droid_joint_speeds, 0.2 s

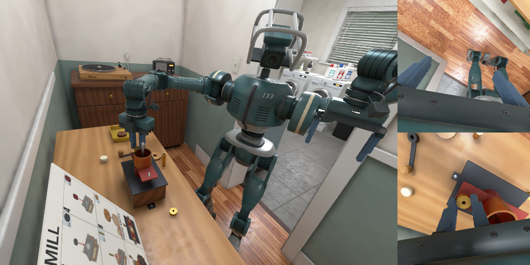R joints 95 37 -87 74 -88 97 -159, 556 -239 146, -1 0 -100, -27 96 0, 25. L joints -11 127 34 108 131 -95 35, 357 312 316, 0 0 -100, 0 -100 0, 110. Torso joints 371. Base. Camera 912 220 529, -76 -45 -47, -56 82 13

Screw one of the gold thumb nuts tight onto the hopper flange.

[-0.05, 0.02, -0.02, 0.05, -0.03, -0.06, 0.20, 1.00, 0.00, 0.00, 0.00, 0.00, 0.00, 0.00, 0.00, 0.00, 0.000, 0.000, 0.000, 0.00]
